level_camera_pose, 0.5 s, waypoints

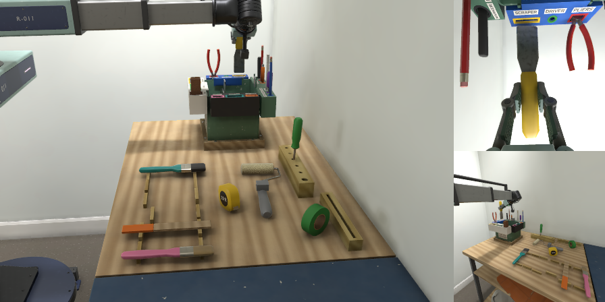R 42 259 1497, -9 50 86, -99 -1 -10, 24. Base. Camera 560, 0 41 91, 100 0 0
R510565624491550586401499490024 B500500500

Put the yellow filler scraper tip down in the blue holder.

R510568624491550586401499490000
